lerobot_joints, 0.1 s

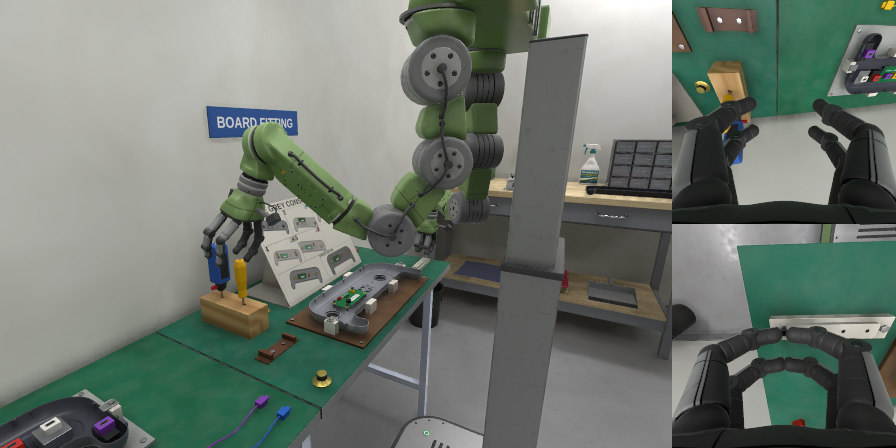R joints 53 -14 13 98 146 114 0, 282 -438 38, 9 -1 -100, 1 100 -1, 3, tips 18 -9 131, 18 10 131, -18 6 130, -18 -6 130. L joints 30 -8 31 109 125 142 4, 446 408 260, 33 19 -93, -2 98 19, 62, tips 18 39 147, 18 -39 147, -18 -39 147, -18 39 147. Torso joints 795. Base. Camera -146 925 519, 51 -82 -25, -85 -52 -1
{"right_j1.pos": 53.1, "right_j2.pos": -13.9, "right_j3.pos": 12.5, "right_j4.pos": 98.1, "right_j5.pos": 146.0, "right_j6.pos": 114.4, "right_j7.pos": -0.3, "right_grip.pos": 2, "right_thumb_x.pos": 18.4, "right_thumb_y.pos": -9.0, "right_thumb_z.pos": 130.7, "right_index_x.pos": 18.4, "right_index_y.pos": 10.2, "right_index_z.pos": 130.8, "right_middle_x.pos": -18.4, "right_middle_y.pos": 6.3, "right_middle_z.pos": 129.7, "right_ring_x.pos": -18.4, "right_ring_y.pos": -5.9, "right_ring_z.pos": 129.8, "left_j1.pos": 30.2, "left_j2.pos": -7.9, "left_j3.pos": 31.1, "left_j4.pos": 109.1, "left_j5.pos": 124.8, "left_j6.pos": 142.2, "left_j7.pos": 3.6, "left_grip.pos": 49, "left_thumb_x.pos": 18.3, "left_thumb_y.pos": 39.4, "left_thumb_z.pos": 146.8, "left_index_x.pos": 18.4, "left_index_y.pos": -38.7, "left_index_z.pos": 146.8, "left_middle_x.pos": -18.4, "left_middle_y.pos": -38.8, "left_middle_z.pos": 146.7, "left_ring_x.pos": -18.4, "left_ring_y.pos": 38.9, "left_ring_z.pos": 146.8, "t1.pos": 795.1, "forward.pos": 0.0, "left.pos": 0.0, "turn_left.pos": 0.0}

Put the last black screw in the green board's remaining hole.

{"right_j1.pos": 50.2, "right_j2.pos": -17.4, "right_j3.pos": 14.9, "right_j4.pos": 102.7, "right_j5.pos": 143.0, "right_j6.pos": 119.5, "right_j7.pos": 0.0, "right_grip.pos": 0, "right_thumb_x.pos": 18.4, "right_thumb_y.pos": -5.0, "right_thumb_z.pos": 128.4, "right_index_x.pos": 18.4, "right_index_y.pos": 3.9, "right_index_z.pos": 127.7, "right_middle_x.pos": -18.4, "right_middle_y.pos": 2.8, "right_middle_z.pos": 127.3, "right_ring_x.pos": -18.4, "right_ring_y.pos": -2.6, "right_ring_z.pos": 128.0, "left_j1.pos": 30.3, "left_j2.pos": -7.9, "left_j3.pos": 31.1, "left_j4.pos": 109.1, "left_j5.pos": 124.8, "left_j6.pos": 142.2, "left_j7.pos": 3.6, "left_grip.pos": 50, "left_thumb_x.pos": 18.3, "left_thumb_y.pos": 39.2, "left_thumb_z.pos": 146.8, "left_index_x.pos": 18.4, "left_index_y.pos": -39.1, "left_index_z.pos": 146.8, "left_middle_x.pos": -18.4, "left_middle_y.pos": -39.2, "left_middle_z.pos": 146.8, "left_ring_x.pos": -18.4, "left_ring_y.pos": 39.3, "left_ring_z.pos": 146.9, "t1.pos": 795.1, "forward.pos": 0.1, "left.pos": 0.0, "turn_left.pos": 0.0}
